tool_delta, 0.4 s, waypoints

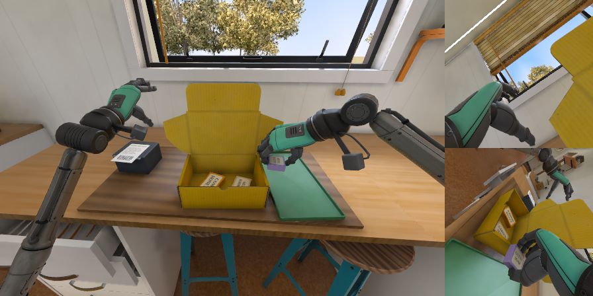R 154 271 380, 4 91 42, -98 -4 19, 42, tips 15 18 124, 21 75 125, 4 75 125, -13 68 122, -27 71 109. L -223 149 502, 15 47 87, -7 88 -46, 96, tips 15 8 124, 21 -102 125, 4 -103 125, -13 -103 122, -27 -99 105. Base. Head 0 22. Camera 398, 0 51 86, 100 0 0

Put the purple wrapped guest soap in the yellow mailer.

R515586493505499513485t501509498i500495499m500496499l500500500 L500500500500500500501t500500500i500500500r500500500l499497498 B500500500 E500500
